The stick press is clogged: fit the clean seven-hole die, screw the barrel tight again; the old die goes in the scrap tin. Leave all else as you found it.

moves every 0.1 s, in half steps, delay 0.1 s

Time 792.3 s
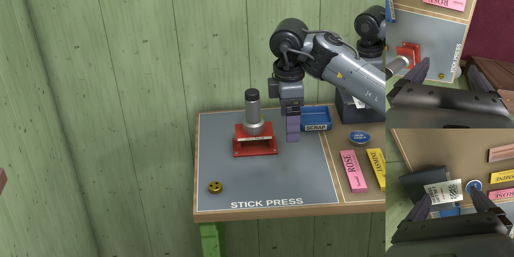C533 R600702573500600500496500400094e685651563 L538677511500600500496500400094e600648452

hold
R500500500500520500500 L500502486500496500500
R501498498500554500500 L499508466500488500500
R501496498500582500500 L498512441500480500500
R500496500500596500500 L498516422500472500500
R490488493500580500500 L498518412500470500500
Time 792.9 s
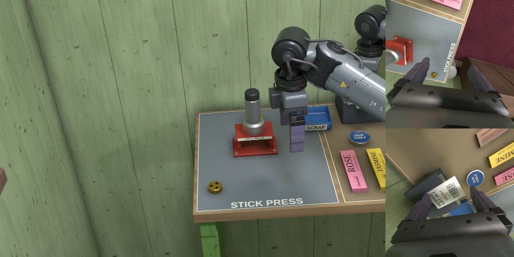C533 R600702573500600500452500412094e685651567 L538679502500600500507500400094e601651447

R474476488500548500500 L497518410500468500500
R455470480500530500500 L496518411500468500500
R437470468500530500500e426512554 L497518410498468499500
R424476460500534500500e409518541 L497518410498468499500
R417486455499534502500e404522516 L495516413500470500500
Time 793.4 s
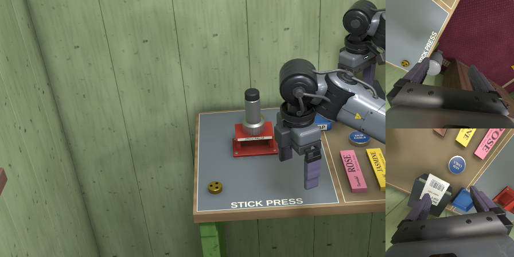C533 R589695567500600501419501442094e674652580 L537684477500600500537500407094e607655432

R414494448499534502500 L497516424500474500500
R413496450500536500500 L498512444500480500500
R413494450498536499500 L499506468500488500500
R413494450497534501500 L499502487
R414494448499534502500
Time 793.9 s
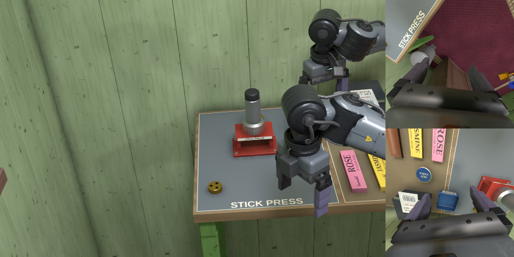C533 R564693554501600500404501472094e646657581 L536687461500600501554501416094e611657423

R415494451499534502500
R426496459499528502500
R445496467500522500500
R468498479500514500500
hold
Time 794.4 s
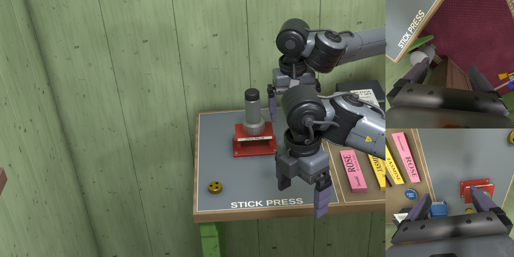C533 R545692543501600500400501498094e624657571 L536687461500600500554500416094e611657423

hold
R500500500
hold
B497496500
B489486500
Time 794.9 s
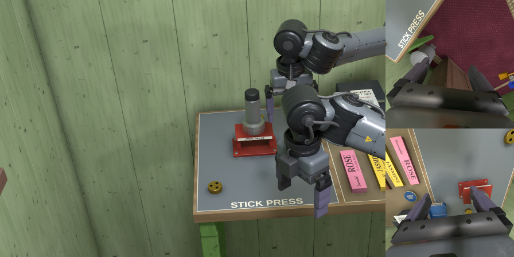C533 R544692542500600500400500499094e622657570 L536687461500600500554500416094e611657423

R502500504 B478474500
B471466500
B470463499
L500500500 B474468499
B482478500
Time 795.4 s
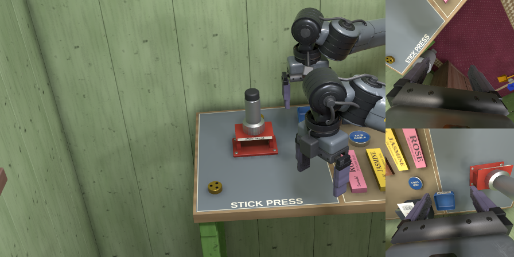C533 R558692558500600500400500499094e635657584 L550687477500600501554500416094e623657437

B493491500
hold
hold
hold
hold
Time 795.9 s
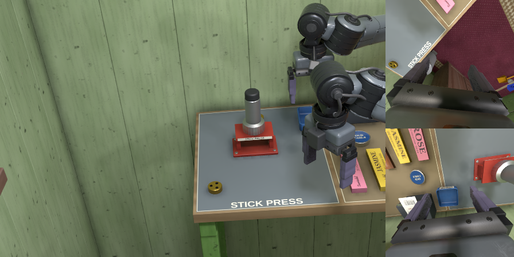C533 R561692561500600500400500499094e640657589 L553687480500600500554500416094e628657442

hold
R475500505500508500474
R446502513500518500500
R421502518500528500500
R409506522500534500500
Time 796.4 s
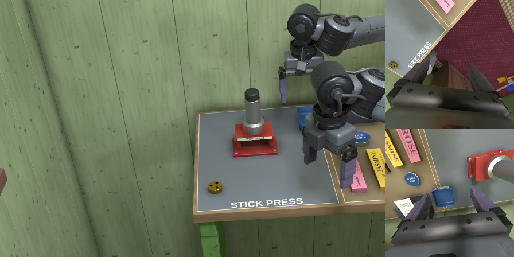C533 R553692563501600500400501509094e635656587 L553687480500600500554500416094e628657442

R401506523501534503500
R401506516501532503500
R408510490502528501500
R422514463502520501500
R447514449501510503500
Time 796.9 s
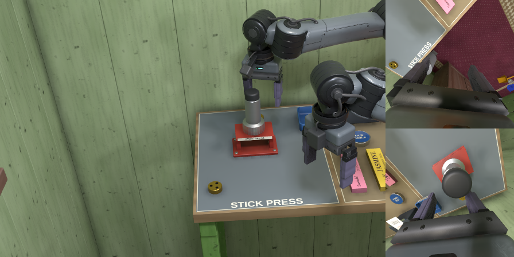C533 R528695565501600500407501537068e614647573 L553687481500600500554500416094e628657442

R471512453501510503482
R489506473502546501500
R496502492500580500500
R498500499499558502500
R502500501500520500500
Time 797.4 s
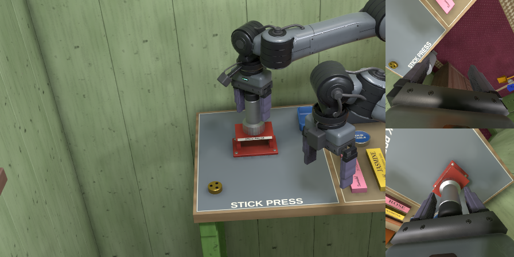C533 R522697557500600500430500571064e605639562 L553687480500600500554500416094e628657442

hold
R499500502500500500477
R500500500
hold
R501500498
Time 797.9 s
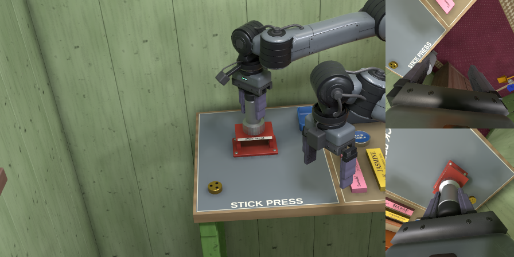C533 R522697558500600500433500574040e605639561 L553687481500600500554500416094e628657442

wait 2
R501500498500452500500
R500500500500406500500
R500500500500390500500
R500500500500390500500
R500500500502390501500
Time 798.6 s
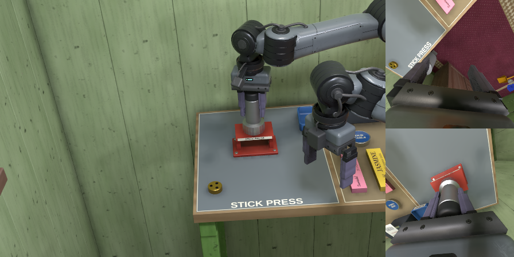C533 R522697558500600500401500517040e607642564 L553687481500600500554500416094e628657442

R500500500502390501500
R500500500502390501500
R500500500502390501500
R500500500502392501500
R500500500502392501500
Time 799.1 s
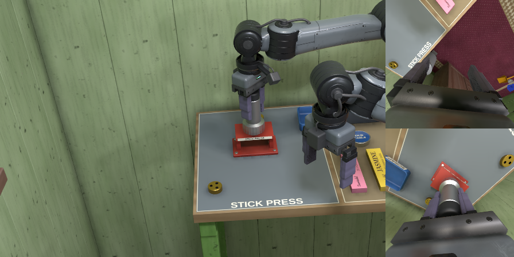C533 R522697558500600500437500423040e611645566 L553687481500600500554500416094e628657442

R500500500500392500500
R500500500500392500500
R500500500500392500500
R502500501500392500500
R502500501500392500500
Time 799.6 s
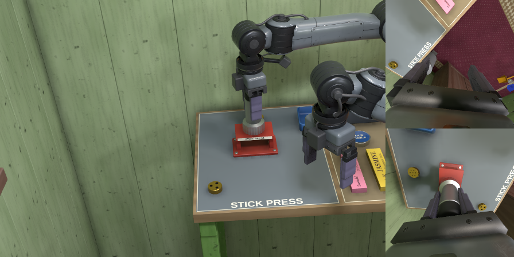C533 R522697557500600500535500406040e611645567 L553687480500600500554500416094e628657442

R502500501500392500500
R502500501500392500500
R502500501500392500500
R502500501500392500500
R502500501500392500500
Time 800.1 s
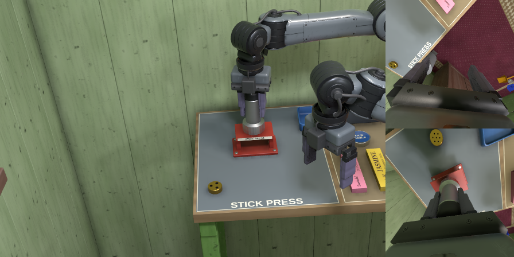C533 R522697557500600500599500483040e609643567 L553687480500600500554500416094e628657442

R502500501500392500500
R500500500500392500500
R500500500500392500500
R500500500500392500500
R501500503500392500500e484484513
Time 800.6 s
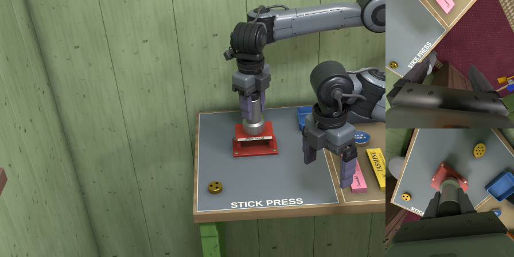C533 R522696557500600500564500576040e602637571 L553687481500600500554500416094e628657442

R499500502500390500500e495496504
R500500500500390500500e498498503
R500500500500400500510e499500502
R500500500500438500507
hold
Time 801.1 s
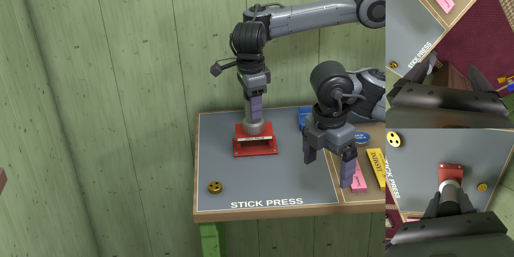C533 R522696558500600500473500596040e600635572 L553687481500600500554500416094e628657442

R500500500500496500500
hold
hold
hold
hold
